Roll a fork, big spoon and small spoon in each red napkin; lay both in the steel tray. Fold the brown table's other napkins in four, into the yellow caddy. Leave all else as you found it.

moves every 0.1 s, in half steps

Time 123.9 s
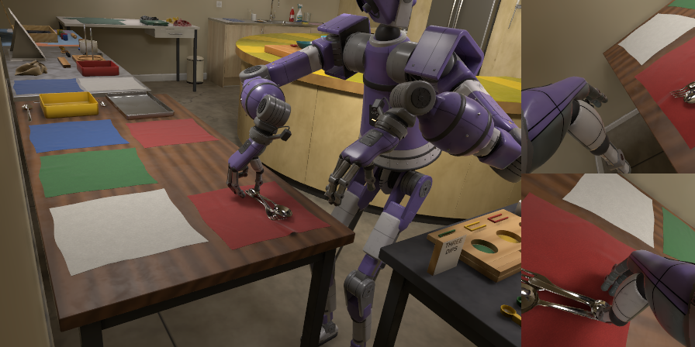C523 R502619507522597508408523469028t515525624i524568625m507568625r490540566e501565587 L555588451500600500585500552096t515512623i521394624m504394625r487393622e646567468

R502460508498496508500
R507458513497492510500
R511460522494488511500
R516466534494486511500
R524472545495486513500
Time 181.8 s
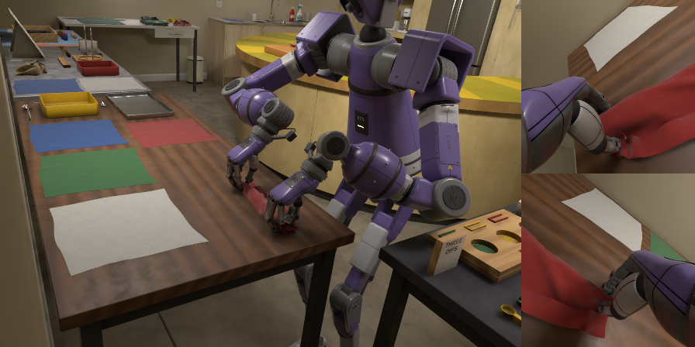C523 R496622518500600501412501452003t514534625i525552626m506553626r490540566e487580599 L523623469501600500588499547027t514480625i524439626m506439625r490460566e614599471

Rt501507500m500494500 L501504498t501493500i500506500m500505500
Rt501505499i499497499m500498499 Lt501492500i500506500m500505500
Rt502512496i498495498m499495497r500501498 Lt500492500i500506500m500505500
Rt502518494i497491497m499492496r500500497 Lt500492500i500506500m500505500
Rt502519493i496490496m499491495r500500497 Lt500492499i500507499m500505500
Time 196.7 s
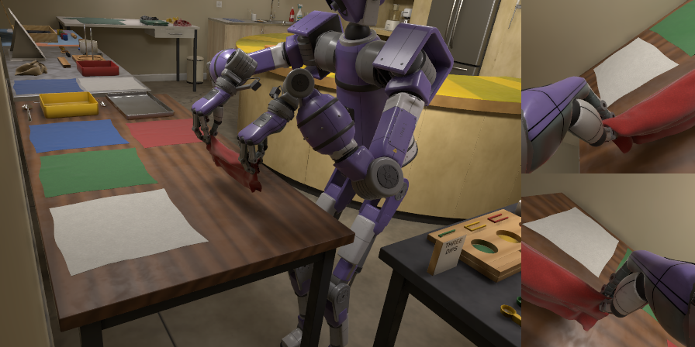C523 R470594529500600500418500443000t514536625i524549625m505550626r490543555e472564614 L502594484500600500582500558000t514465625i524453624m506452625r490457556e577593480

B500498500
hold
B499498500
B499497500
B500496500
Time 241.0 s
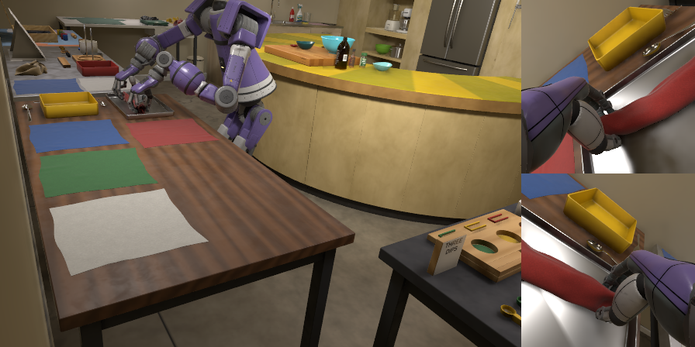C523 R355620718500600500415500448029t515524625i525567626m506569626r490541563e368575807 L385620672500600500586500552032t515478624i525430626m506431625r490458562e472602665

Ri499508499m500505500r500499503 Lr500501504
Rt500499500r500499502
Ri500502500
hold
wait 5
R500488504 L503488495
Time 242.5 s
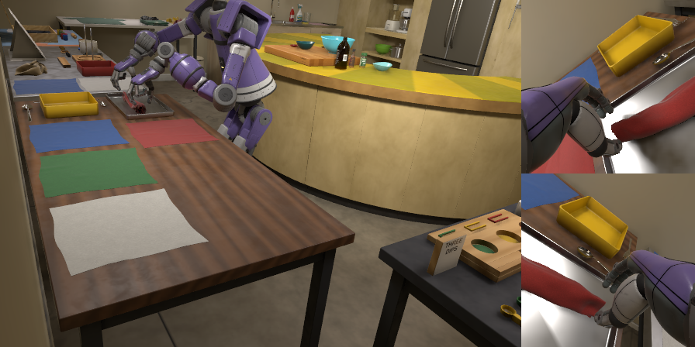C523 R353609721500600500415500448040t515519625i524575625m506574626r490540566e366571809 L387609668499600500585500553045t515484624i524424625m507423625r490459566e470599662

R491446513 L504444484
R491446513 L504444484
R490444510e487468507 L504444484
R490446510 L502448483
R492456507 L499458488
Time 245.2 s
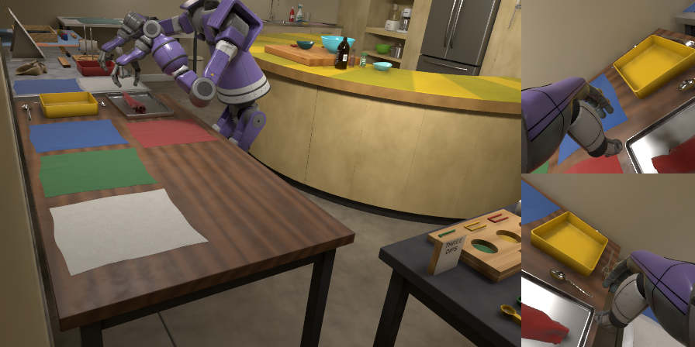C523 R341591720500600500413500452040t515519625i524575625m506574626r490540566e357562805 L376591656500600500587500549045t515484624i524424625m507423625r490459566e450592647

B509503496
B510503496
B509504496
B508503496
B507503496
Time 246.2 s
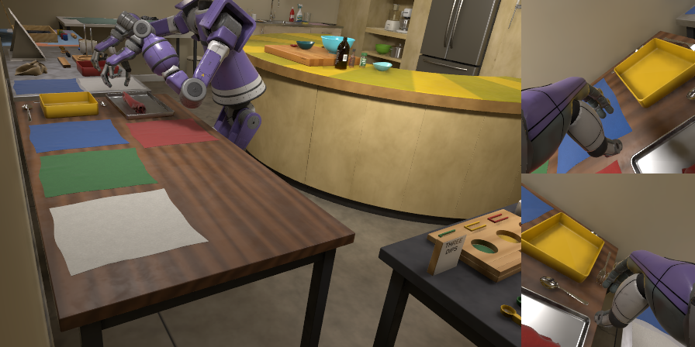C523 R335591717500600500411500454040t515519625i524575625m506574626r490540566e353562802 L369591652500600500588500547045t515484624i524424625m507423625r490459566e442592641

B501501499
hold
hold
hold
hold
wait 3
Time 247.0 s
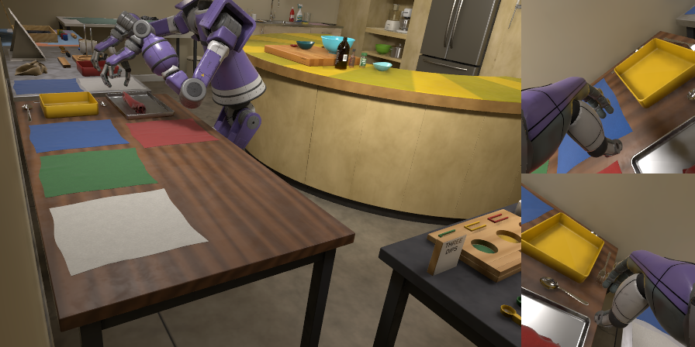C523 R335590717500600500411500454040t515519625i524575625m506574626r490540566e353562802 L369591652500600500588500547045t515484624i524424625m507423625r490459566e442592641

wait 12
B500501505
B500503517
B500505534
B501507549
B501509560
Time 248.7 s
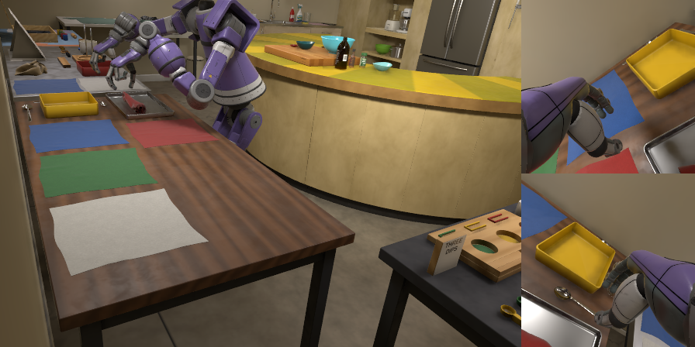C523 R338590704500600500416500446040t515519625i524575625m506574626r490540566e348562790 L378591643500600500584500555045t515484624i524424625m507423625r490459566e452592638

B500510566
B500510567
B500510563
B500509556
B500506542
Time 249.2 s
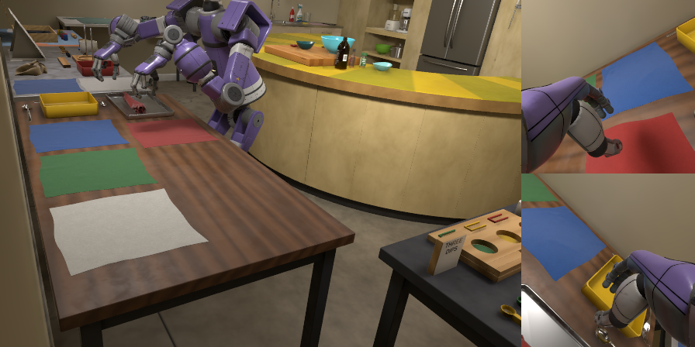C523 R353591672500600500431500427040t515519625i524575625m506574626r490540566e342562758 L406591622499600500568500573045t515484624i524424625m507423625r490459566e479592636

B501504527
hold
hold
hold
hold
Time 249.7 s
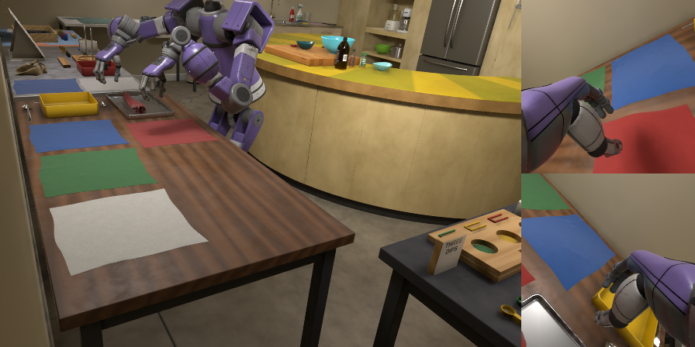C523 R356591667500600500435500424040t515519625i524575625m506574626r490540566e341562752 L411591619499600500565500576045t515484624i524424625m507423625r490459566e484592636

hold
hold
R480500503500502500500t500504500i500496500m500496500
R458500507499504502500t500506500i500495500m500495500
R441500509499506502500i500495500m500494500
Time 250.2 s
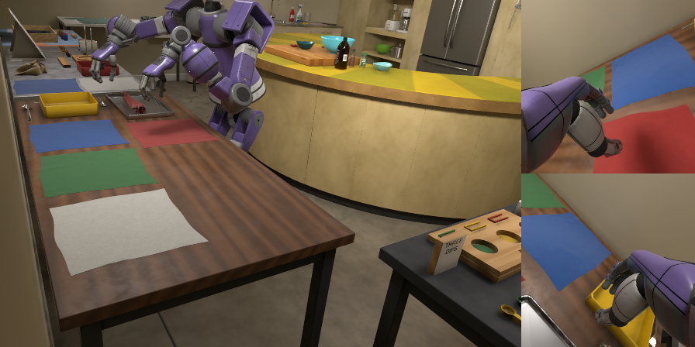C523 R350590667499600500433499426032t515523625i524571625m506570626r490540566e341561754 L411591619499600500565500576045t515484624i524424625m507423625r490459566e484592636

R429502510497508501500t500505500i500495500m500494500
R424502507496510503500t500501500i500499500m500499500
R425502505498508504500t500506499i500497499m500497499r500500499
R425502505498508504500t500502500i500498500m500499500r499500500
R426502503496508503500t500503499m500498499r500500499
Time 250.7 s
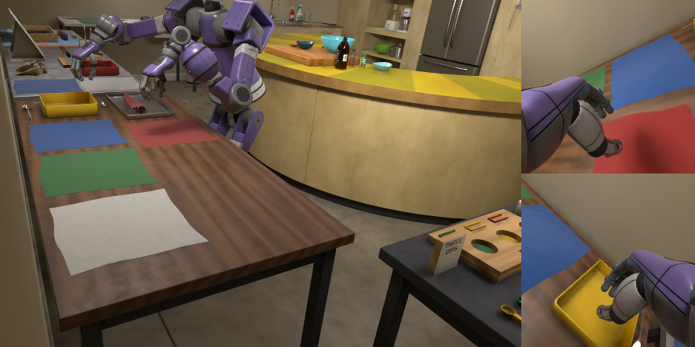C523 R332591669497600498428497430022t515529624i524566625m506566625r490540566e341559761 L411591619499600500565500576045t515484624i524424625m507423625r490459566e484592636

R425504500496508503500t500506499i499496500m500496499r500501498
R426506499499510502500t500499500i500499500m500500501r500500501
R428504495498510504500m500501501r500500501
R430504494498508504500e498494492
R430506492496508503500e497494485
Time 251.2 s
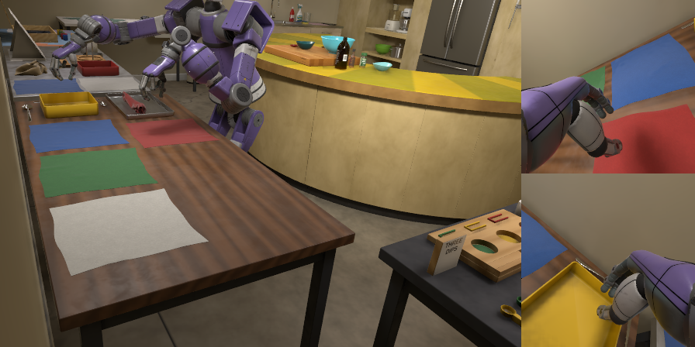C523 R310592668495600497422494437022t515528624i524565625m506565626r490540566e341558760 L411591619500600500565500576045t515484624i524424625m507423625r490459566e484592636

R428506491496508503500
R429508489499508502500
R431512485499508502500
R432516484499508502500
R430518483499508502500
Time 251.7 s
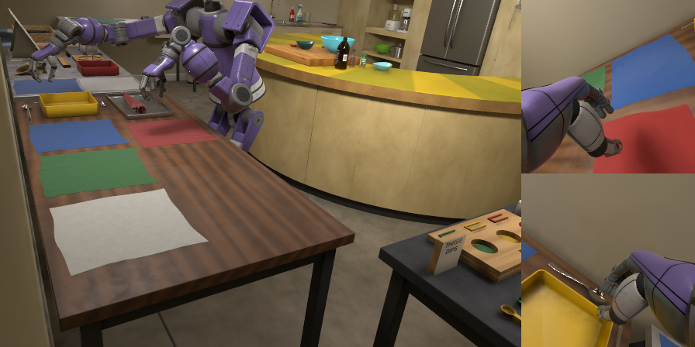C523 R291595664495600496418494443022t515528624i524565625m506565626r490540566e340558751 L411591619500600500565500576045t515484624i524424625m507423625r490459566e484592636

R431522481499508502500
R436524479499508502500
R450518482501506503500
R466512486501504503500
R485506494
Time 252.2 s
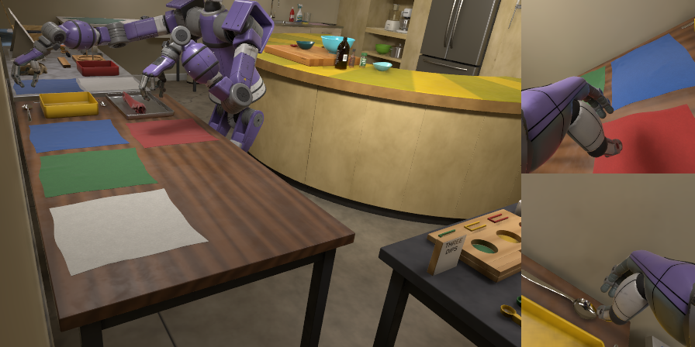C523 R277600660494600497415494448022t515528624i524565625m506565626r490540566e342558738 L411591619500600500565500576045t515484624i524424625m507423625r490459566e484592636

hold
hold
hold
hold
R499504497
R499508493501500498500
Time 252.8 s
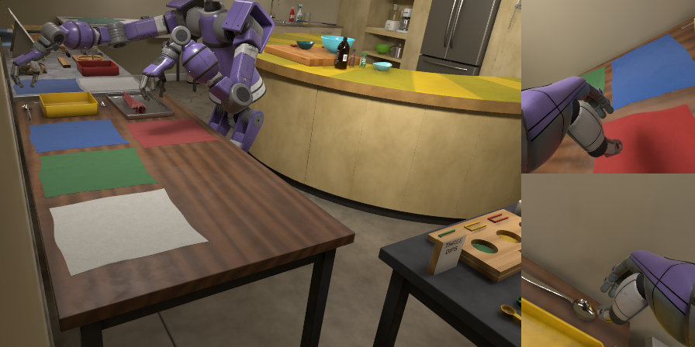C523 R277600660494600497415493448022t515528624i524565625m506565626r490540566e342558737 L411591619500600500565500576045t515484624i524424625m507423625r490459566e484592636

R500510491502500496500
R498508492
R497508494501502498500
R498510495
R499510497
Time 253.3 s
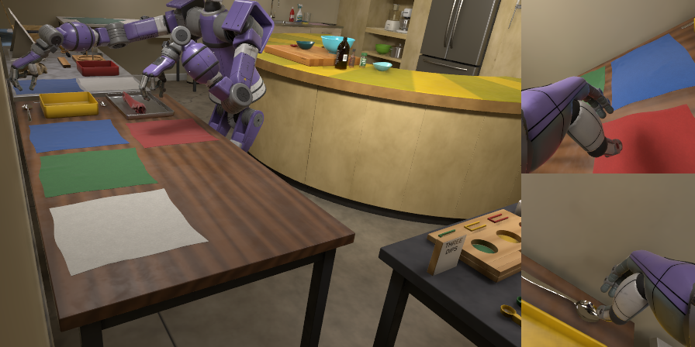C523 R277603658496600498415495448022t515528624i524565625m506565626r490540566e343558733 L411591619500600500565500576045t515484624i524424625m507423625r490459566e484592636

R498512499
R498512499
R498512499
R496510498
R498510499
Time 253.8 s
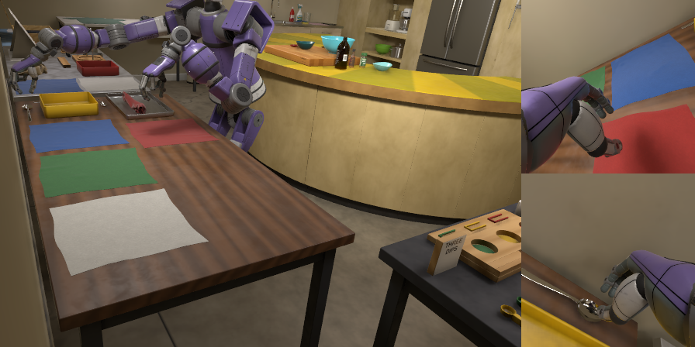C523 R276606658496600498415495448022t515528624i524565625m506565626r490540566e344559732 L411591619500600500565500576045t515484624i524424625m507423625r490459566e484592636

R500510500
R500512500
R500512500
R500512500
R500512500
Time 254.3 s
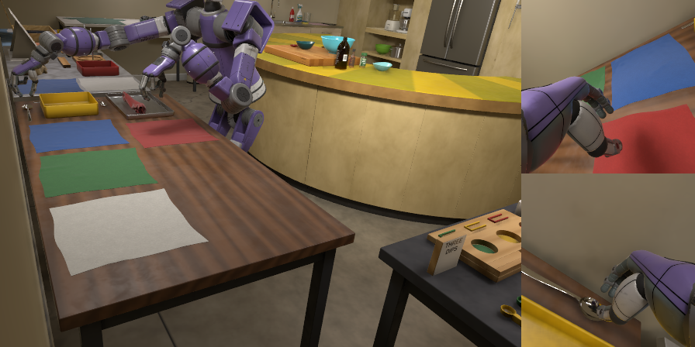C523 R276609658496600498415495448022t515528624i524565625m506565626r490540566e344560731 L411591619500600500565500576045t515484624i524424625m507423625r490459566e484592636

R500512500
R500512500
R500512500
R500512500
R500512500
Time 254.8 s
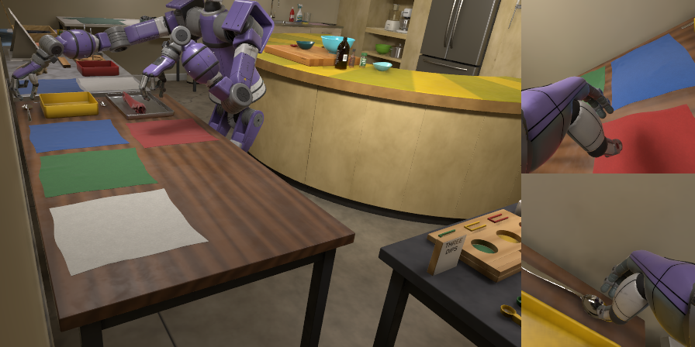C523 R276613658496600498415495448022t515528624i524565625m506565626r490540566e345561731 L411591619500600500565500576045t515484624i524424625m507423625r490459566e484592636

R500510500
R500510500
R500510500
R500512500
R500512500
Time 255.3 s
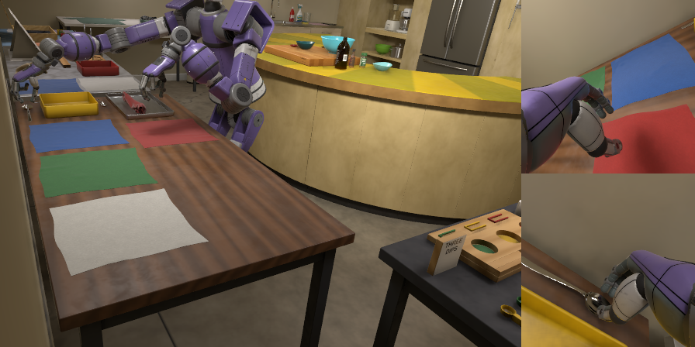C523 R276615658496600498415495448022t515528624i524565625m506565626r490540566e346562730 L411591619500600500565500576045t515484624i524424625m507423625r490459566e484592636

R500512500
R500512500
R500512500
R500512500
R500512500
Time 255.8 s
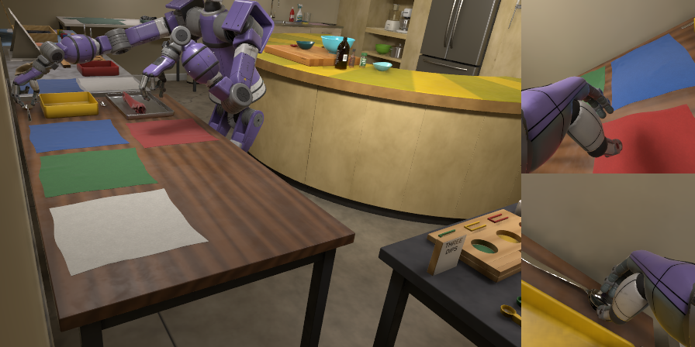C523 R276619658496600498415495448022t515528624i524565625m506565626r490540566e346563729 L411591619500600500565500576045t515484624i524424625m507423625r490459566e484592636

R500510500
R500500500
hold
hold
hold
Rm500501500
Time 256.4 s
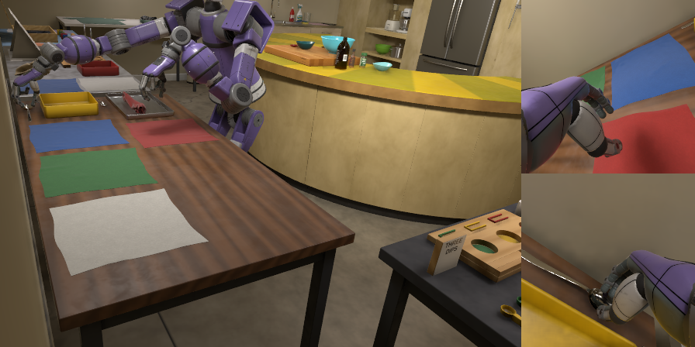C523 R276619658496600498415495448022t515528624i524565625m506565625r490540566e346563729 L411591619500600500565500576045t515484624i524424625m507423625r490459566e484592636

Rt500500501
Rt500499501i500502500m500502500
R499498502501500498500t499498500i500503500m500503500
R501496503500498496500t499497500m500504500
R504496502501498494500t500498500m500502500
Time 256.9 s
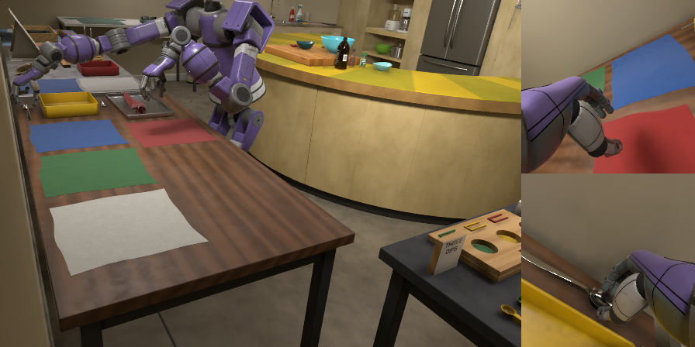C523 R276619658498600498415497448027t515526625i524568625m506568625r490540566e346563729 L411591619500600500565500576045t515484624i524424625m507423625r490459566e484592636

R503498504504500493500
R504500502
R502504501502500496500m500499500
R500508500
R500508500
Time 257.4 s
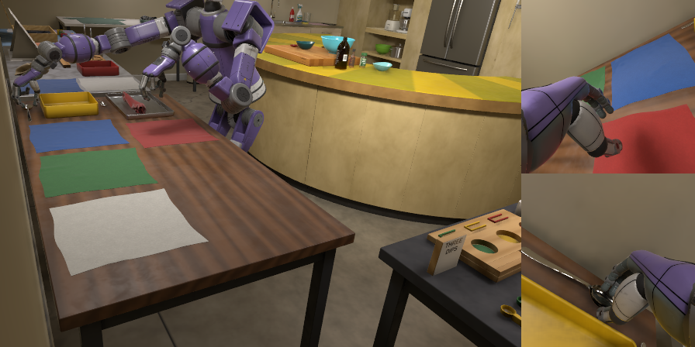C523 R277620658502600500415501448027t515525625i524568625m506568625r490540566e347562727 L411591619500600500565500576045t515484624i524424625m507423625r490459566e484592636

R501508498
R500508500
R500506500
R499506502
R500506500
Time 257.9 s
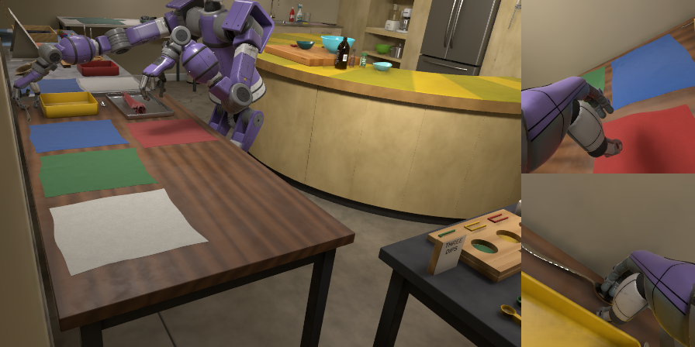C523 R277621658501600500415501448027t515525625i524568625m506567625r490540566e347563726 L411591619499600500565500576045t515484624i524424625m507423625r490459566e484592636

hold
hold
Rm500501501
hold
hold
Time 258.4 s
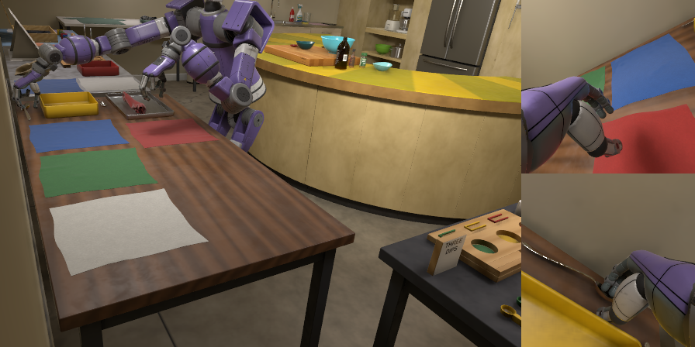C523 R277621658501600500415501448027t515525625i524568625m506567625r490540566e347563726 L411591619500600500565500576045t515484624i524424625m507423625r490459566e484592636

R500502500502500501500t500503499i500499500m500500501
Rt500507499i500495500m500495500
R498500499t500506500
R498502499500502500500i500495500m500500499
R496502498t500503500i500501500m500502500
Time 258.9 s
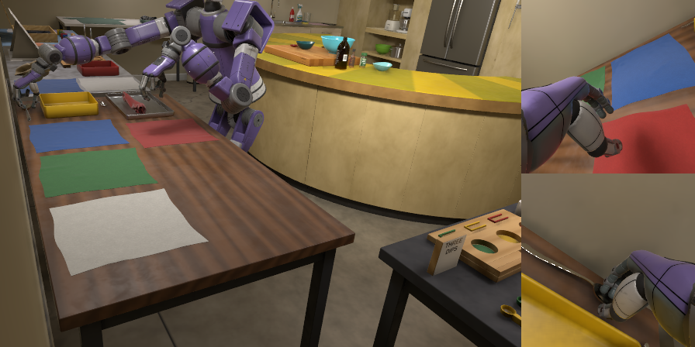C523 R277622658500600501414501448017t515531625i524563625m506564625r490540566e347562725 L411591619500600500565500576045t515484624i524424625m507423625r490459566e484592636

Rt500502499i500499500m500498500
R496500498t501506498i500497499m500494499r500500497
Rt501506498i500496499
Rt500504499m500497499r500500497
Rr500500497
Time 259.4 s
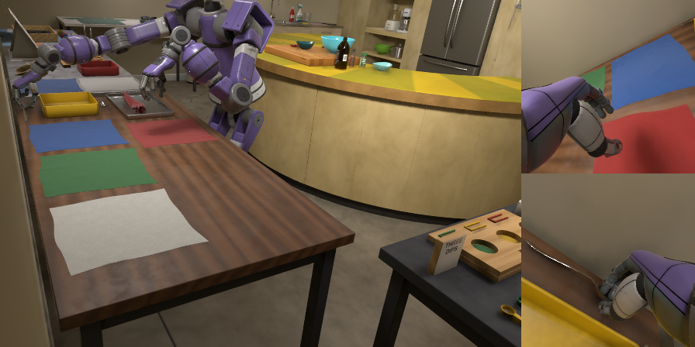C523 R276621658500600501414501448010t516536623i524560625m506560624r490540563e348562724 L411591619500600500565500576045t515484624i524424625m507423625r490459566e484592636

hold
Rr500500497
Rr500501497
hold
hold
Rr500501499
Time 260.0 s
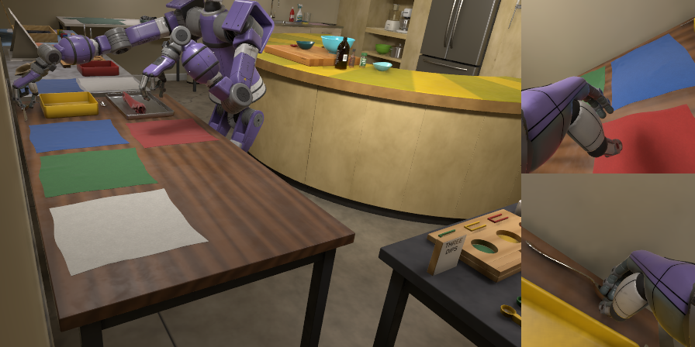C523 R276621658500600501414501448010t515535623i524560625m506560624r490541558e348562724 L411591619500600500565500576045t515484624i524424625m507423625r490459566e484592636

hold
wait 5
R501500498
R501498498
R500498500
R500498500
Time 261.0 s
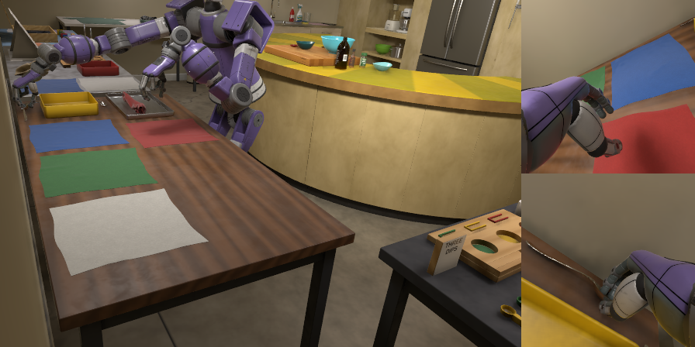C523 R276621658501600501414501448008t515536623i524559624m506560624r490542558e348562724 L411591619500600500565500576045t515484624i524424625m507423625r490459566e484592636

R500498500t500503499i499498500m500498500
R500498500
R500498500
R500498500m500498500
R500498500t500503500r500501499
